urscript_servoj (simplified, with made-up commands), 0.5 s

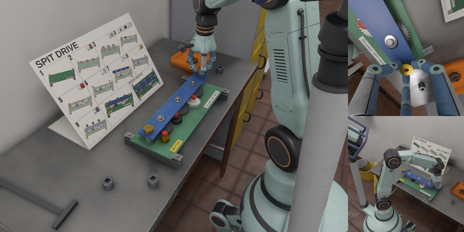R joints 37 8 105 8 60 19, 343 -251 959, -1 1 -100, 51 -86 -1, 22, tips 0 -19 146, 18 10 146, -16 10 146. Torso joints 164. Base. Camera 9 547 1499, 36 -65 -67, -87 -50 1
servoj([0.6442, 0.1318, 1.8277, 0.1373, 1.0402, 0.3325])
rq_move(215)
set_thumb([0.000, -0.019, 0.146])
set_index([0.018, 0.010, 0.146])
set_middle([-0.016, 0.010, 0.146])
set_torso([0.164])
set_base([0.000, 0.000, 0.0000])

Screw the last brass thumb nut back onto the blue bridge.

servoj([0.6373, 0.1314, 1.8277, 0.1324, 1.0367, 1.5284])
rq_move(241)
set_thumb([0.001, -0.005, 0.139])
set_index([-0.002, 0.001, 0.135])
set_middle([0.002, -0.001, 0.136])
